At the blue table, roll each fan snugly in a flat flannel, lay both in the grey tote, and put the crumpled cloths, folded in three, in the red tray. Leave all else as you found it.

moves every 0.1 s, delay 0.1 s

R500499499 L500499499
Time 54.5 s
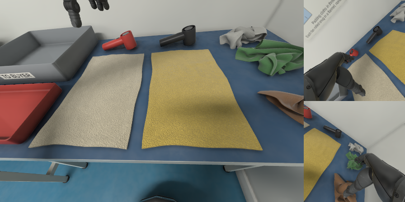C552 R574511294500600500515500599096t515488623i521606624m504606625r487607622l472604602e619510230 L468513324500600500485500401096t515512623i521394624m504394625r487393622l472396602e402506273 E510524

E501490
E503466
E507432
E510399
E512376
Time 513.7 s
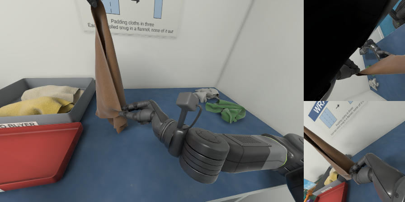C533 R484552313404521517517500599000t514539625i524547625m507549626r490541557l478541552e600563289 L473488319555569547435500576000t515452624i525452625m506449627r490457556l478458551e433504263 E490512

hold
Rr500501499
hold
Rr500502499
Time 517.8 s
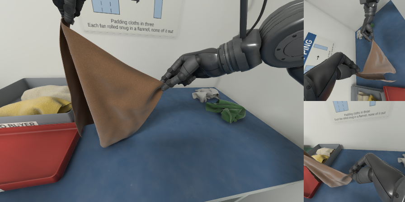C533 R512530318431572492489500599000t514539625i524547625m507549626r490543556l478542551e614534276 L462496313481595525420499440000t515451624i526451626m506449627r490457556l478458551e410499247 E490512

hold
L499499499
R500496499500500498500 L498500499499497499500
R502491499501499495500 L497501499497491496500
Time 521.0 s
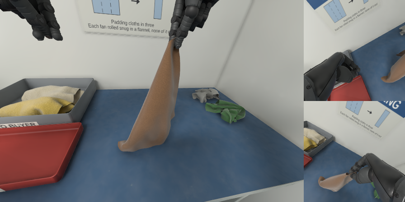C533 R515504319480598497482500598000t514539625i524548625m507549626r490543556l478542551e588505277 L455504308518598502518499402000t515448618i527451625m505461620r490459561l479460555e401502240 E490512

hold
L501499499
Lm498493504
hold
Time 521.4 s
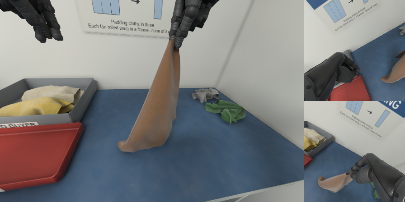C533 R515504319480598496482500598000t514539625i524548625m507549626r490543556l478542551e588505277 L455504308518598502518499402000t515449618i527450626m503456624r490459561l479460555e401502240 E490512

hold
hold
hold
hold
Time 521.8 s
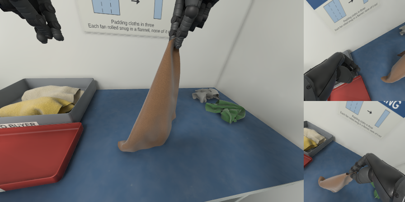C533 R515504319480598496482500598000t514539625i524548625m507549626r490543556l478542551e588505277 L455504308518598502518499402000t514449618i527450626m503454625r490459561l479460555e401502240 E490512

hold
hold
Lm500498501
hold
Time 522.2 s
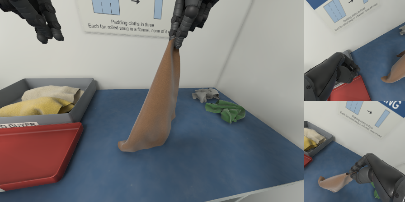C533 R515504319480598496482500598000t514539625i524548625m507549626r490543556l478542551e588505277 L455504308518598502518499402000t514450618i527450626m503454625r490459561l479460555e401502240 E490512

hold
Li499500500
hold
hold
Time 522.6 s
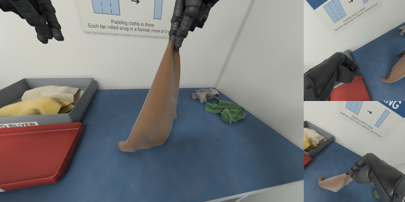C533 R515504319480598496482500598000t514539625i524548625m507549626r490543556l478542551e588505277 L455504308518598502518499402000t514450618i527450626m503454625r490459561l479460555e401502240 E490512

hold
hold
hold
R499497499499500502500 L497503499501500497500i501501500
R498494500499500505500 L494509499502500493500t496510503i501497501m499495501l500500501
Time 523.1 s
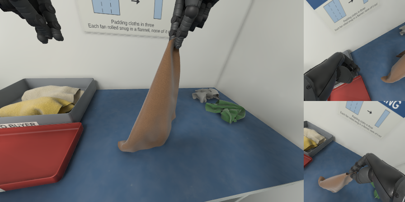C533 R515504319480598496482500598000t514539625i524548625m507549626r490543556l478542551e588505277 L455504308518598502518499402000t514450618i526450626m503454625r490459561l479460555e401502240 E490512

R497491501499500508500 L489516499503500487500t496520504i501489503m500486502r500500502l500500502
R496490502498500510500 L487521499503500484500t496527503i500482502m500479502r500499503l501501503
R496489502498500512500 L486524499504500482500t497522501i500483501m501482501r500499503l501501503
R496489503498500513500 L487525500504500481500t500511500i500489500m501490499r500500502l500500502
